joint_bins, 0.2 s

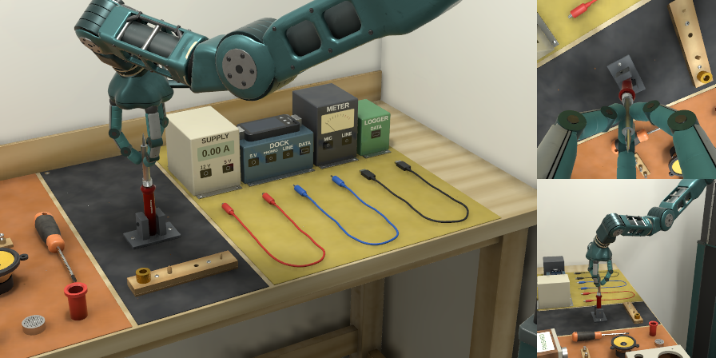R joints -12 52 47 -40 -95 -97, 640 47 151, 1 0 -100, -24 97 0, 7, tips 0 -10 152, 11 6 152, -11 6 152. Torso joints 779. Base. Camera -419 827 749, 63 -63 -44, -71 -70 -2

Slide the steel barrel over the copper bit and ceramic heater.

128 128 135 128 123 124 14 128 125 129 132 130 129 124 130 129 128 128 128 128
